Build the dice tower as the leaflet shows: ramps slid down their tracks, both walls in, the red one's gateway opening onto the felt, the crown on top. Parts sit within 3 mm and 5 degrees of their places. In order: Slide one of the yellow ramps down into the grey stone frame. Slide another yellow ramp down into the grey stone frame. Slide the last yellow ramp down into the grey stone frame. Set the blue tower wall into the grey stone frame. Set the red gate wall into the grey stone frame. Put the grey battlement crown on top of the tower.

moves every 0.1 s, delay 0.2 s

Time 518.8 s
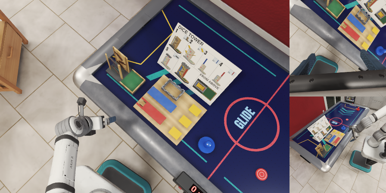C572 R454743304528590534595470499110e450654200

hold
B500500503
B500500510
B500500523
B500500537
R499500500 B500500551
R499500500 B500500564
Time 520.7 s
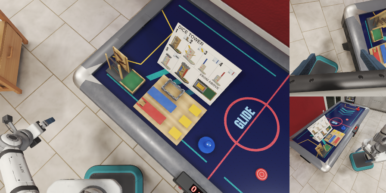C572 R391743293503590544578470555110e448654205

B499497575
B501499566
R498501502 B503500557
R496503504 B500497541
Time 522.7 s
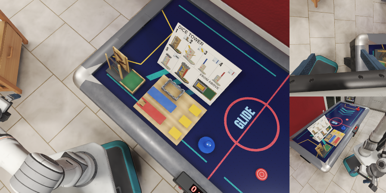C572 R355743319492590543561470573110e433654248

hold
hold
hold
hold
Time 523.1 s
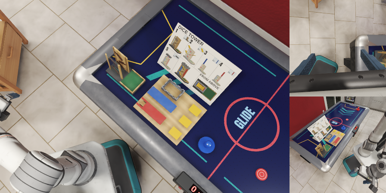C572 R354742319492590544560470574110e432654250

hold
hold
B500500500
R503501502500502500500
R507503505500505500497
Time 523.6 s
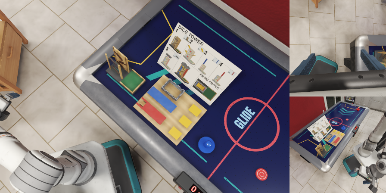C572 R354743319492590543560470574110e432654250

R513506509500509500500
R519508512500512500494
R524510515501516499500
R527511518501518499497
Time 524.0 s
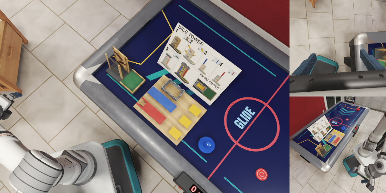C572 R357744322495590544566470569107e432654250

R529512518501519499500
R531512518501519499496
R532512517502519499500
R532513517502519499497
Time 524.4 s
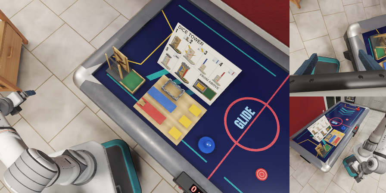C572 R368749329507589544581469550101e428654251

R533513517502519499500
R534513516502519499497
R536513515503519499500
R536513515503519499497
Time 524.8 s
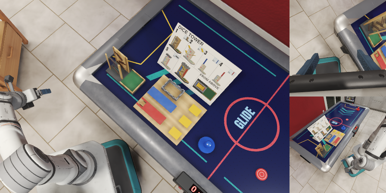C572 R382754336520588542591468525094e424654254

R537514514502519499500
R538514514503519499496
R539514513503518498500
R540515511503518498497
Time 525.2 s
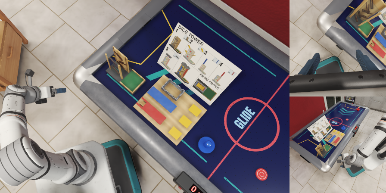C572 R398760343532587538594467497088e420654259

R540515511503519498500
R541515510503519498497
R542515510504519498500
R543515509504519498496
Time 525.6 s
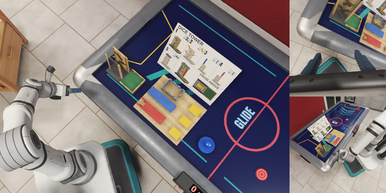C572 R415767348543585531589466470081e417654267

R544516507504518498500
R544516506504518497500
R545516505504519497500
R545517504504519497500
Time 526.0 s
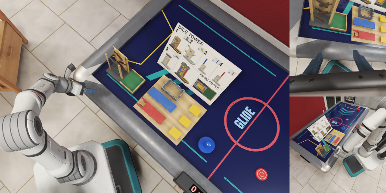C572 R434774352552582522576466444074e417656279

R546517503504518497500
R546517502504518497500
R547517500504518496500
R547518499504518496500
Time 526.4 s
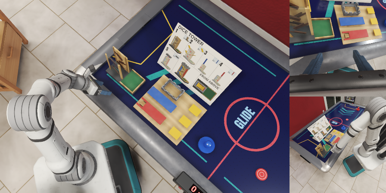C572 R454781353560579510556468424074e420660292

R547519498505518496500
R547519496505518496500
R548519495504518495500
R548519493504518495500
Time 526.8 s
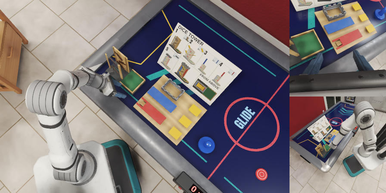C572 R474789353565576498532471410074e429666305

R548520491504518495500
R547520490504518495500
R547520489504518495500
R547520488504517494500
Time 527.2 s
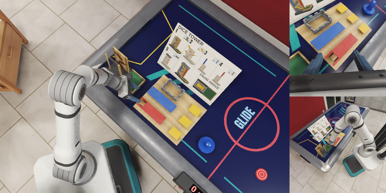C572 R495798350567573485504476403074e441675315

R547521485504517494500
R546522483504518494500
R546522482504518494500
R545522482504517493500
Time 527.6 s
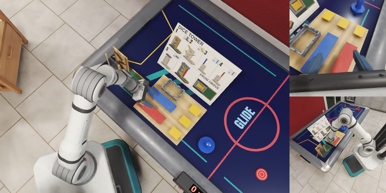C572 R515807344567569471477482404074e456685321

R544522480504517493500
R542523479504517493500
R538521479503515493500
R531517482502513494500
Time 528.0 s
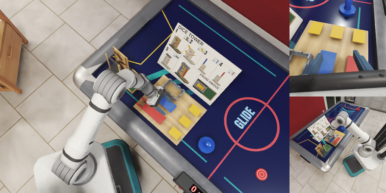C572 R535816335563565458451491413074e471698323

R522512487502509496500
R514508492502505498500
R506503496501502499500
R502501499500501499500
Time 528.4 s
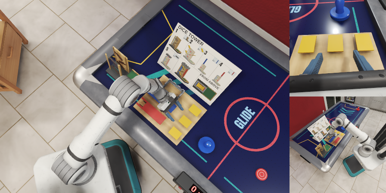C572 R549824328559562448434499425074e482708323

R500500500
hold
R501500500500500500497
R505501498
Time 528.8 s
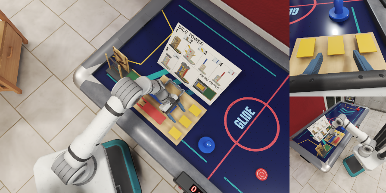C572 R550825327558562447433500426074e483710322

R510504495500500499500
R511509494500500499494
R509512495500500499490
R505511497
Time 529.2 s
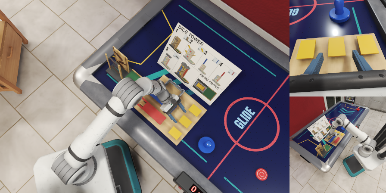C572 R553826325559561447433500426071e485711322

R501509499
R500505500
hold
R500500500
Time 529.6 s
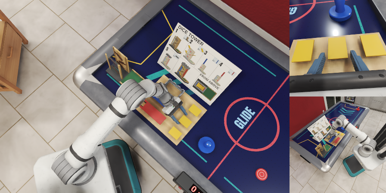C572 R555830324559561447433501426061e487715322

R500500500500500500483
hold
hold
hold
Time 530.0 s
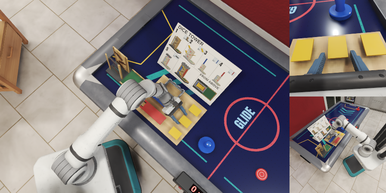C572 R555831324559561447433501426056e487716322

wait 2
R500498500500500500496
R500492500
R499486500
R499483500
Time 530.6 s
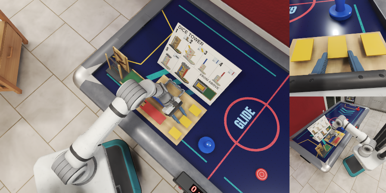C572 R555831324559561447433501426048e487715322

R500483500
R500490500
R500496500
hold
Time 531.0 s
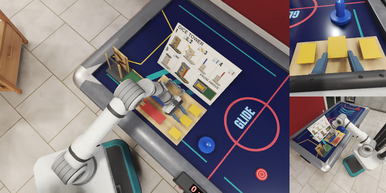C572 R555824324559561447433501426048e485710320

hold
R496497503500500501500
R490494508501500501500
R482488515502500502500
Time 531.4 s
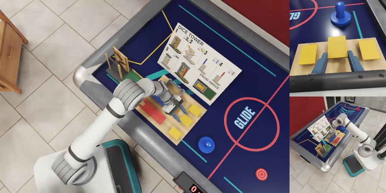C572 R555823324559561447433501426048e485709320

R475483521503500503500
R468479527503500504500
R464476531503500504500
R462475532504500504500
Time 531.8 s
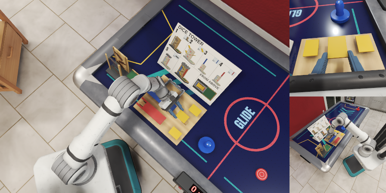C572 R548819330557564449433501426048e480704322

R462475532504501505500
R462475532504501505500
R462475533504500505500
R462475533504500505500
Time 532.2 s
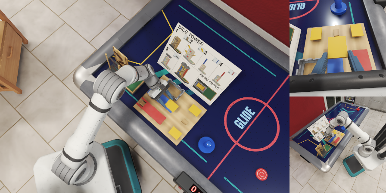C572 R531808344553570452433501426048e467695324

R462475532504500505500
R462475532504500504500
R462475532504500504500
R462475533504501505500
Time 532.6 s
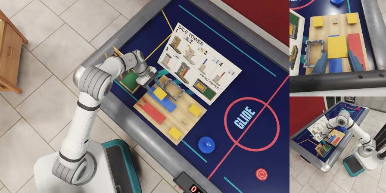C572 R515797358548576457433501426048e456688324

R462476532503501505500
R462475532503500505500
R462475533504500504500
R462476533504500504500
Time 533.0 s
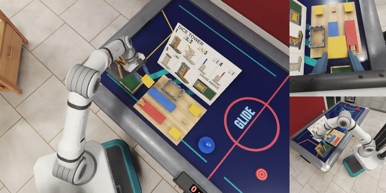C572 R498786372543581461432500426048e447684325

R461478533504500505500
R460481533504500505500
R460483534504500505500
R459487535504500505500
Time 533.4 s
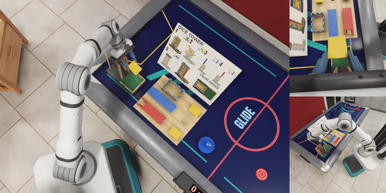C572 R481776386538586466432500426048e439684326

R458491535505500505500
R457495536505500505500
R458497536504500505500
R460502534504500505500
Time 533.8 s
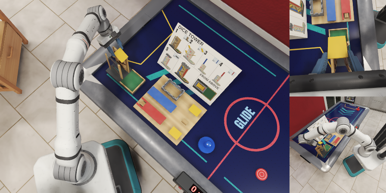C572 R463770401531591471432500426048e432687331

R464508530504500504500
R471519524504500503500
R478531519503500503500
R485542512
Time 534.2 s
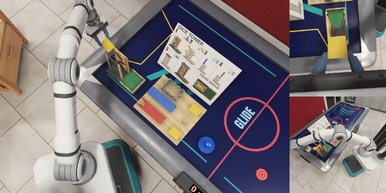C572 R446771416525594477432500426048e426697339

R491549507501500501500
R497550502
R501545499501500501500
R504536496
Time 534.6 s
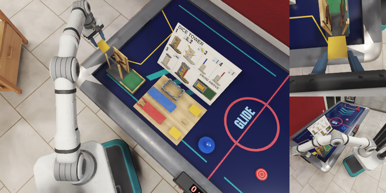C572 R438788422523595479433500426048e423707345

R506526494
R507516493
R506508494
R503502497
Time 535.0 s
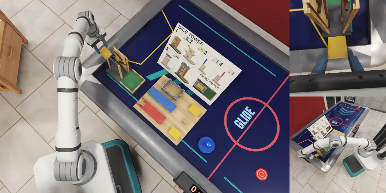C572 R440804421522596480433500426048e424711348

hold
hold
R501501499501500499500
R503502498
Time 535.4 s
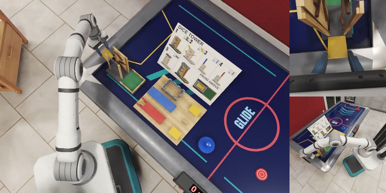C572 R441806419522596480433500426048e425711347

R505504496501501499500
R506506494
R507507494
R507506493
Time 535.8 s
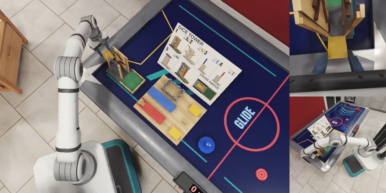C572 R443808418523596481432502427048e426710347

R508507493
R507507493
R506507494
R506506495
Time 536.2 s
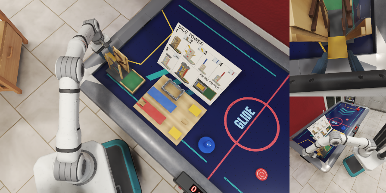C572 R446811415523596481432502427048e427709346

R506506495
R506505495
R505504495
R504503496
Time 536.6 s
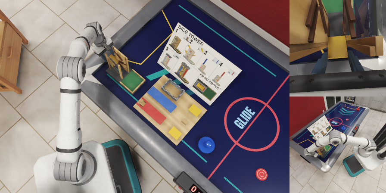C572 R448814413523596481432502427048e429709346

hold
R501500499501500500510
hold
hold
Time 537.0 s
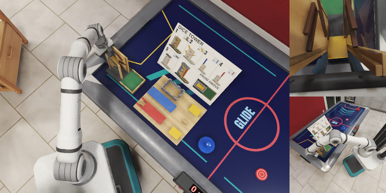C572 R450815412523596481432502427048e430708346

hold
hold
R498497502498500498500
R496494504496500497493
R494494505495500496500
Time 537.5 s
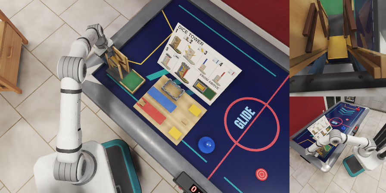C572 R450815412523596482432502427058e430708345

R495494504495500496477
R497496503496500496500
R499498501496500496476
R500500500496500495500
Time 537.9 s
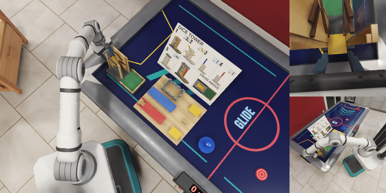C572 R448812414528593476432501427044e427712348

R500500500496500496487
R502502498497500497500
R505505495498500498500
R507507493
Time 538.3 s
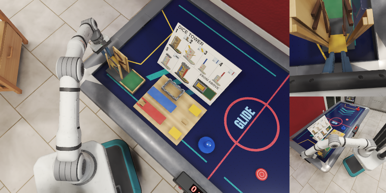C572 R447812414533589470432501427013e425716350

R508507492
R509508492
R507507494
R503503497
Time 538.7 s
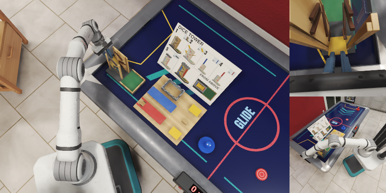C572 R450814412535588469432501427013e426717350

hold
hold
hold
R497497503
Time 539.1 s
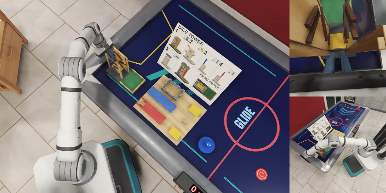C572 R452816410535588469432501427013e427716349

R493493506
R488488511500499500500
R484481514
R484473514499500500500
R488465512499500500503
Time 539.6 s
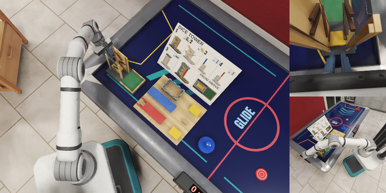C572 R449813413535588469432501426013e425717350

R495457507
R501452502500500500505
R508451496
R514454492499500500507
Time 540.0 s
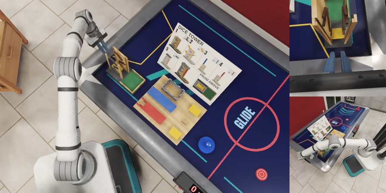C572 R444799418535588468433500426016e422715349

R522463487498500499500
R530473482498500498509
R538484477498500498500
R544491474498500498510
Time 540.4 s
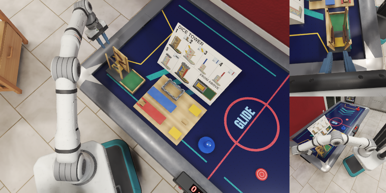C572 R450779414536587467433500426025e425705344

R547497472498500497500
R547500472497500497510
R546503472497500497500
R546506473498500497509
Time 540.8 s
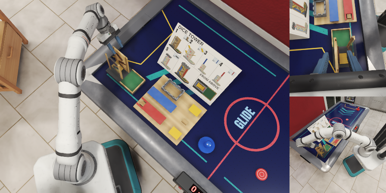C572 R468775403539585465433500426044e433695337

R544511473498500498500
R543516473498500498507
R543521474498500497500
R542523474498500497503
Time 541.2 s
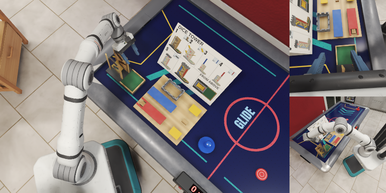C572 R487778392541583462432500426062e442691332

R542524474498500498500
R542523475498500498500
R542523475498500497500
R541524474498499497500
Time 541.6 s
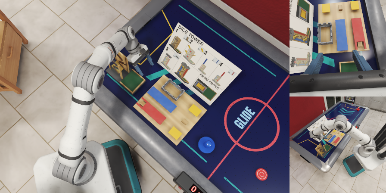C572 R506788380544580459432500426072e451693331

R542524475498499498500
R542523475498500498500
R542523475498500497500
R542523474498500497500
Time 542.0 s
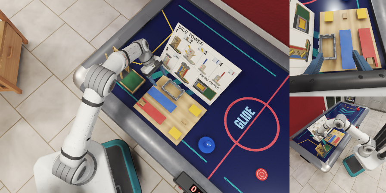C572 R524798369547577457433500426072e461697329

R542524475498500497500
R542524475498500498500
R541524475498500498500
R541523475498499497500
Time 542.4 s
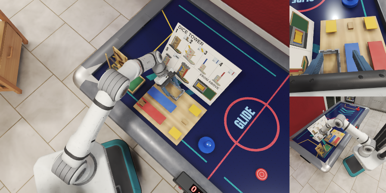C572 R543808358550574454432500426072e473705328

R537521478
R531517482499500498500
R522512487499500498500
R514508491
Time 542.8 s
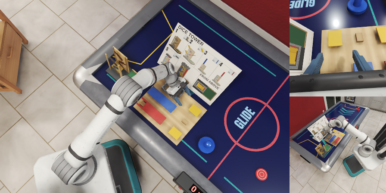C572 R560818347552571452433499426072e484714325

R507503496
hold
hold
hold
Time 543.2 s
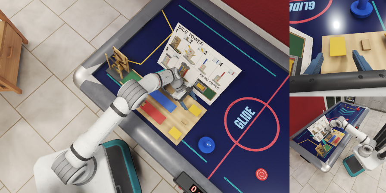C572 R567822343553570452433500426072e488719323

R503504497500500499500
R506510494500500499494
R507515493
R505517494500500499490
R502515497
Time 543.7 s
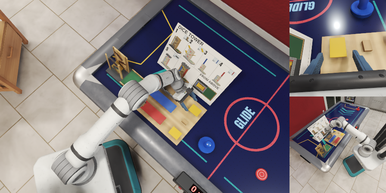C572 R569824342554569451433500426072e489720323

R501510499
R500505500
hold
hold
